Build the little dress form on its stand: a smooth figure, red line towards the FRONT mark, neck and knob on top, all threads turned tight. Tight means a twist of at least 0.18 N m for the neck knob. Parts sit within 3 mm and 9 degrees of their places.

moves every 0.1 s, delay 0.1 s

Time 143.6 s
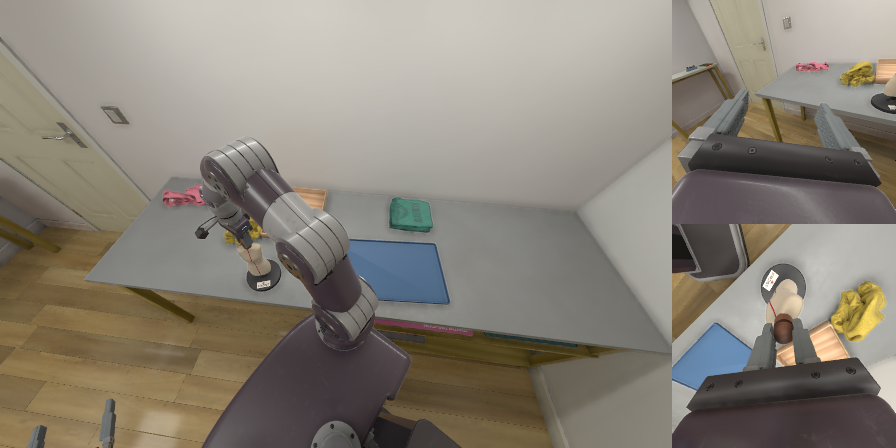C553 R424664353500600501422500563026e464561320 L359663243454508589584535541094e380591188 E447552

R502500500500555501500
R502500500500556500494
R502500500500556500500
R502500500500552500500
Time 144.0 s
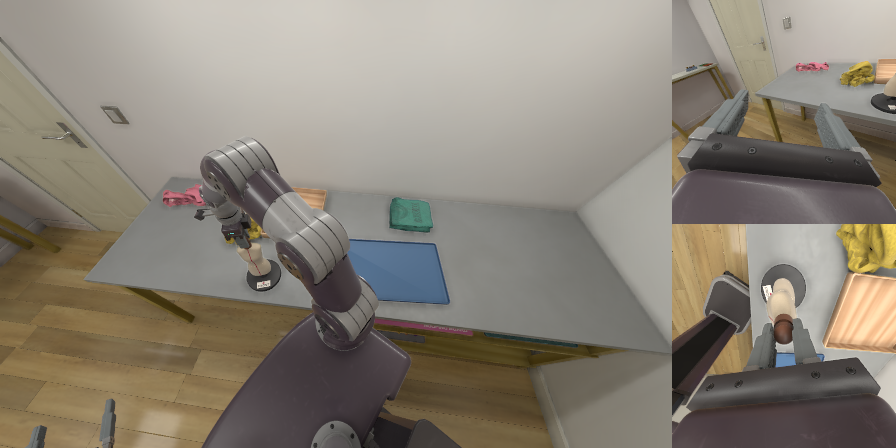C553 R424664353500600501494500600026e464561320 L359663243454508589584535541094e380591188 E447552

R502500500500534500500
R502500500500515500500
hold
R502500500500501500500
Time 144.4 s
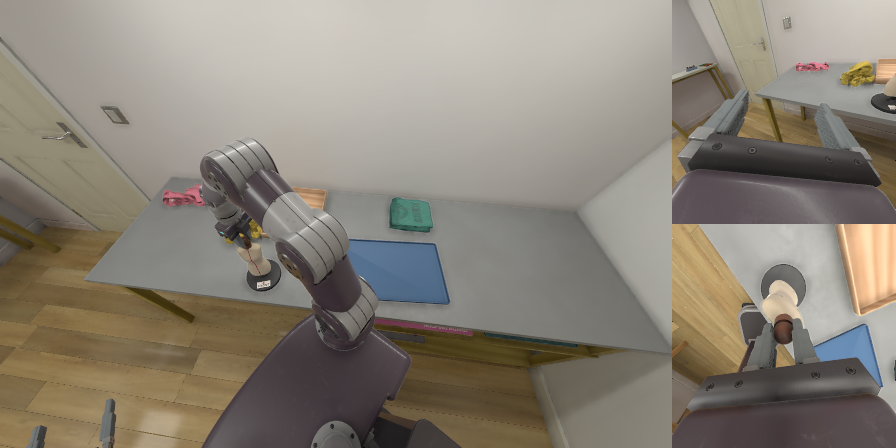C553 R424664353501600500544499590026e464561320 L359663243454508589584535541094e380591188 E447552

hold
hold
R502500500500497500510
R502500500500491500508
R502499500500473500500
